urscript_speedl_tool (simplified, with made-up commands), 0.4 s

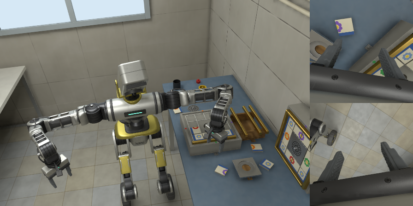R -522 998 740, 0 100 0, -66 0 -75, 74. L 236 999 908, 0 100 0, -57 0 82, 74. Base. Camera 1161, -5 61 79, 100 8 0

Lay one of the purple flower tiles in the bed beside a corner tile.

right: speedl(in_tool([0.002, 0.000, 0.000, 0.00, 0.00, -0.02]), a=5)
right: rq_move(83)
left: speedl(in_tool([-0.003, 0.001, 0.000, 0.00, 0.00, 0.00]), a=5)
left: rq_move(84)
set_base([0.023, 0.001, 0.307])
